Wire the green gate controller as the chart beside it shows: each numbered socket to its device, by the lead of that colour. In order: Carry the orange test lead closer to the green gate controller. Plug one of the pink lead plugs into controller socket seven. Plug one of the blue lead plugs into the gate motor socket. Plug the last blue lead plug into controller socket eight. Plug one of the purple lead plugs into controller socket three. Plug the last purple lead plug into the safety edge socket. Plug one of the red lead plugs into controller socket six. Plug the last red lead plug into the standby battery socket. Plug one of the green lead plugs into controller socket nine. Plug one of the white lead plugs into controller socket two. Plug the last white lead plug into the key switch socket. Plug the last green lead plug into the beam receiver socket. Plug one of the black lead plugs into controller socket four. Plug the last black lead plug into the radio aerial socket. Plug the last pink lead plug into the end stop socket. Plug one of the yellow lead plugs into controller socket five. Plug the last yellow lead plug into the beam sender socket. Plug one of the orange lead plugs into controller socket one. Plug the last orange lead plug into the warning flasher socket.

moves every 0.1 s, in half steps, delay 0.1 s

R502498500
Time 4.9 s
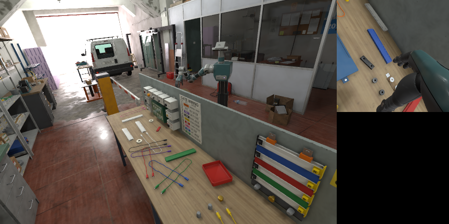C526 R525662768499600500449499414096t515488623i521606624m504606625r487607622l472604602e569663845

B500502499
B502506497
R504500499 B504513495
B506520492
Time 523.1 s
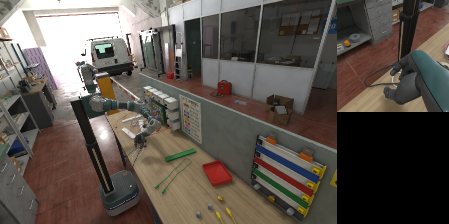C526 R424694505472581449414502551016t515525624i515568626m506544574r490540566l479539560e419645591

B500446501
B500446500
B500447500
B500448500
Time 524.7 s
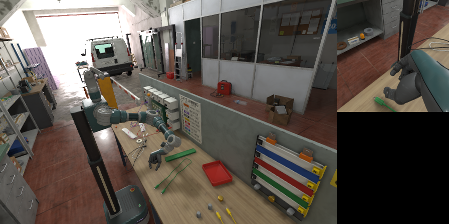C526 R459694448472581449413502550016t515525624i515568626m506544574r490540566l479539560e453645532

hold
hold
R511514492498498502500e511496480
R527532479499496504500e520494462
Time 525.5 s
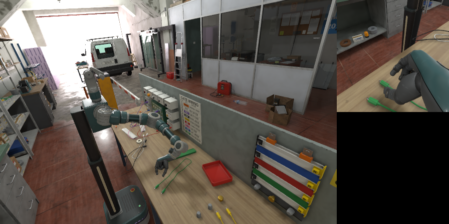C526 R470703441473580447412502547016t515525624i515568626m506544574r490540566l479539560e458646521

R529530483499504496500
R516520489499504496500
R505510495
hold
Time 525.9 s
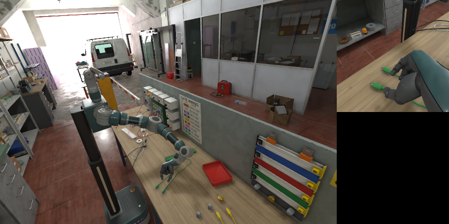C526 R476709437473580447414504550016t515525624i515568626m506544574r490540566l479539560e460648510

hold
hold
R489520484502504500500t500501500i500498499
R482542467502508500500t501506499i501493498m500500499r500500499l500500499
R481556461502508500500t500501500i500499500m499500500r499500500l500501500
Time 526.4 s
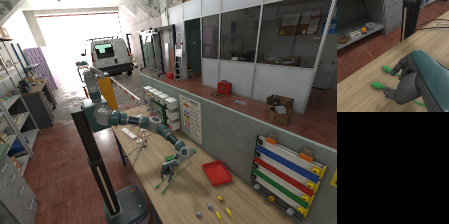C526 R476711437472581448414503551016t515525624i515568625m506544574r490540566l479539560e460649508

R485556470500506498500t500504500i500497500m500500499r500500499l500500499
R489536486500502498500t500507499i500494499m500500497r500500497l500500498
Rt500499500i499501500m500500501r500500501l500500501
R497498505l500500501
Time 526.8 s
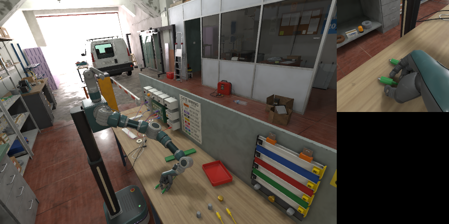C526 R473722430470581449416503555008t515530624i516563625m506544573r490540565l479539559e459654498

Ri499505501m500500502r500500502
hold
hold
R498500500
hold
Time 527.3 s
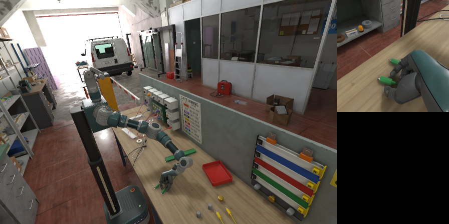C526 R473722430471581450416504554013t515527624i515566625m506544574r490540566l478539560e459654498

R496502501
hold
R496500501
R496500501
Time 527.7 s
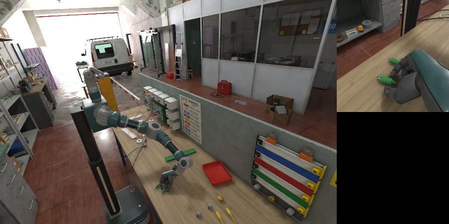C526 R473723430471581450416504554013t515527624i515566625m506544574r490540566l478539560e459654498

R496502503
Rt500504500i500496500
hold
Ri500496500
Rt500503500i500495500
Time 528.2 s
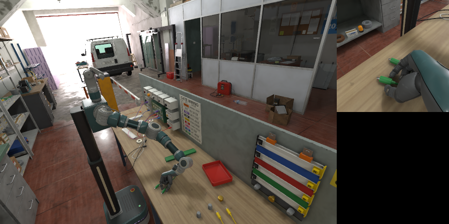C526 R473723430471581450416503554008t515530624i515564625m506543574r490540566l478539560e459655498

Rt500503500i500495500
Ri501495500
Rt500503501i501494500
Rt500499500i500498499
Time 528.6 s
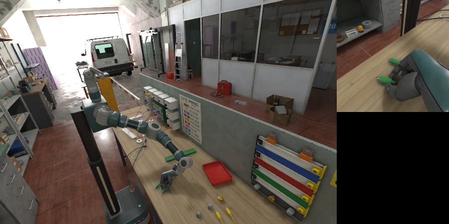C526 R473723430470581450416503554004t515533624i516560626m506543574r490540566l478539560e459655497

Rt500503499i500495498m500500499r500500499
Rt501508497i501491497m500500497r500500497l501500497
Rt501512496i502489496
Rm500500497r500500497
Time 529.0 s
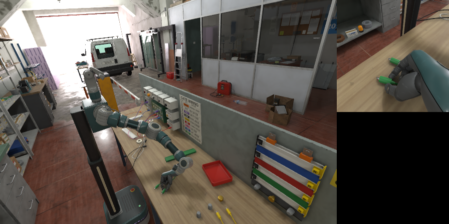C526 R473723430471581450416503555003t515533624i516558625m506544572r490540564l479539558e459655497

Rm500500497r500500497l501501497
Rt501509497i501491497m500500497
Rt501510497i501489497m500500497r500500497
Rm500500497r500500497l500500498
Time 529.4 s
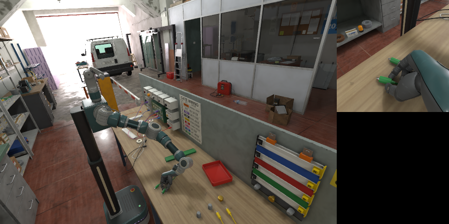C526 R473723430471581450416504554002t516533624i516558625m506544569r490540561l479540555e459655497

Rm500500497l500500498
Rt501507498i501494498m500500499r500500499l500500499
Rt500501500i500499500m500500501r500500501l500500501
Rt500499500i500501500m500500502
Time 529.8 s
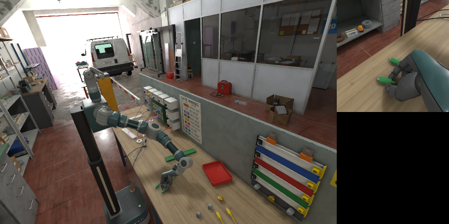C526 R473723430471581450416504554003t516533624i516558626m506544566r490540559l479540553e459655498

Rt500499500i500502500
Rt500499500i500503500r500500501
Rt500498500i499503500
Ri499504500
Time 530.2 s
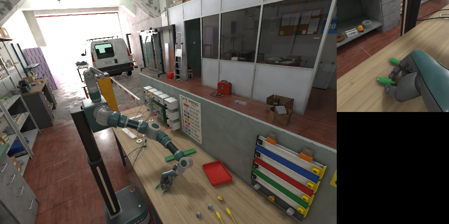C526 R473723430471581450416504554005t515531624i516559625m506544568r490540560l479540554e459655497

Rt500499499
Ri499504500
Ri499504501
R498498500t500502500i499504501
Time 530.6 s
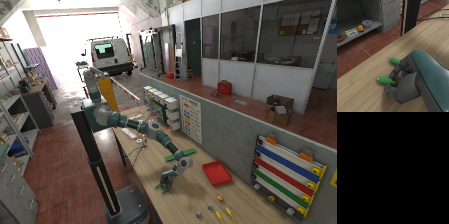C526 R473723430471581450416504554007t515529623i516560625m506544568r491540560l479540554e459655498

R500498498502500502500
R502500498503500504500i499504501
R500500498
Rt499501501i500497500m500500506r500501506l500499505
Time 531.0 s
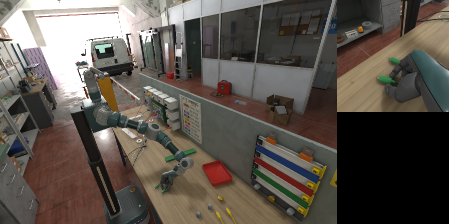C526 R474723430469581451416501554007t515531623i515563625m506544568r491540560l479540554e459655496

Rt500502501i501495500
Rt500503501i501494500
Rt500504500i501494500
Rt500502499i500497499
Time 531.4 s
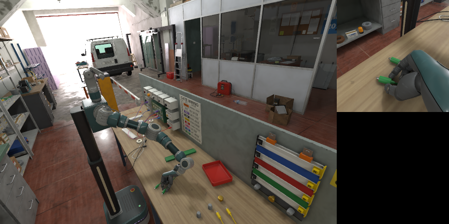C526 R474723430469581451416501554004t515532625i516560626m506544574r491541566l478539559e459655495

Rt500506498i501493497m500500499r500500498l501500499
Rt501511496i502489495m500500497r499500497l501500497
hold
Rt500511497i501490497m500500497r500500497l501500497
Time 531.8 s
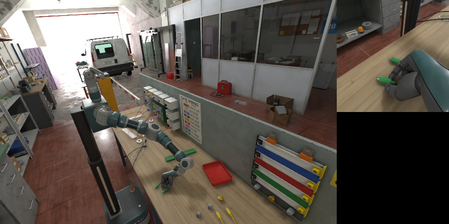C526 R474723430469581451416501554003t516533624i516558625m507544572r490541564l479539557e459655495

Rm500500497r500500497
Rm500500497l500501498
R496500501m500500497r500500497l500500498
hold
R496488501t501512496m500500497r500501497l500501498
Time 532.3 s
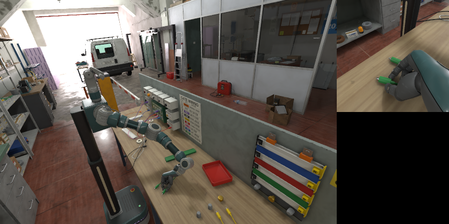C526 R474723430469581450416502554003t515533624i516558625m507544568r490540560l479540554e459655495

R496462501
R498436500494496503500t501509498i501493498m500500497r500501498l500501498
R501418506480488512500t501505499i501496499r500501499l500501499
R504416511467478518500t501506498i501494498m500500499l500501500
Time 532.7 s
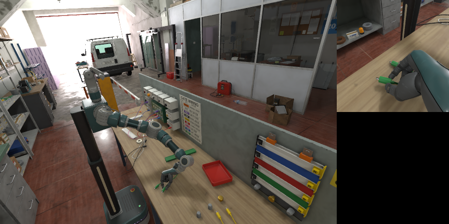C526 R474716429469581449416502554002t515534624i516558626m507544565r490541558l479541552e460652499

R506426513459472520500t501508498i501492498
R504436511457472520500t501509497i501491497r499501500
R504442509457472520500t501510497i502490496m500500499r499501499l500500499
R503442508458470518500t501512497i502489496
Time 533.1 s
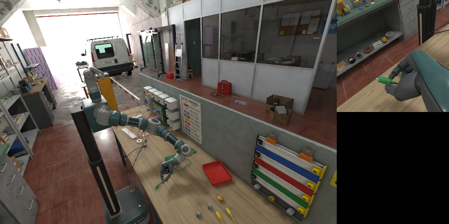C526 R476700431471560425407502537003t515533624i516558626m507544564r490542557l478542552e456654513

R501442508458468514500t501512496m500501499
R501442508457466510500
R501442508457466510500e442554541
R501440506459464507500e431568525
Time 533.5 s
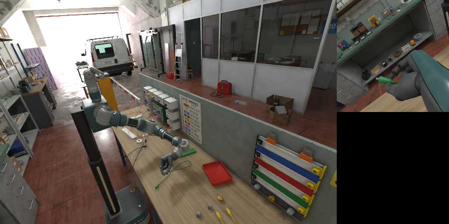C526 R477687432486532406401501515003t515534624i516558625m507545563r489543556l478542551e448662525

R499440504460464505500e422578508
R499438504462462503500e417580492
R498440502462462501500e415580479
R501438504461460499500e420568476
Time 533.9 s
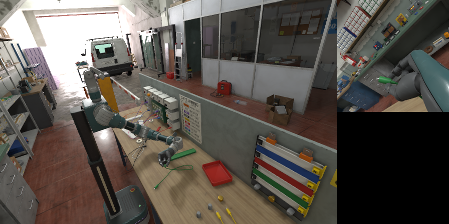C526 R479673432511504401401497489003t515534624i516558625m507545563r489543556l478541551e432677528

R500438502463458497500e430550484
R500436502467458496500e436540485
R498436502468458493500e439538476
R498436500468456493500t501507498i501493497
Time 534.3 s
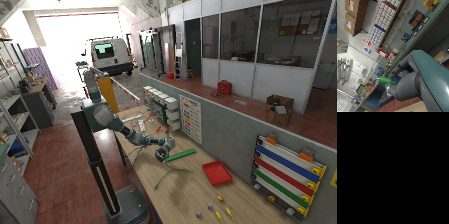C526 R481659433539478410408493462000t515538622i517553624m507545563r489543556l478541551e416689525

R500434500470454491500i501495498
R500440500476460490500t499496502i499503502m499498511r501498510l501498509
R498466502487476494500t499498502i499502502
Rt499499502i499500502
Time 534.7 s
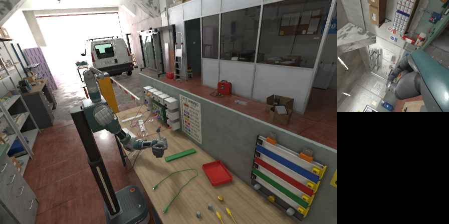C526 R482645434562459433423488437000t516540622i517552624m507544565r490542558l478541553e405696518

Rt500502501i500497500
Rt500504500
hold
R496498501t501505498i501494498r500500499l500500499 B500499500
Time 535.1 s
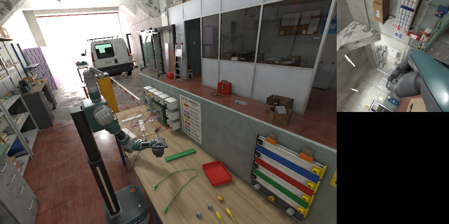C526 R483644434564457436426487435000t515539625i517552626m506543574r490541566l479539560e403696517

Rm500500497r500500497l500500497 B500493500
B500483499
Ri501495499m501500497r499500497l500500497 B501470499
Rm501500497r499500497 B501461499
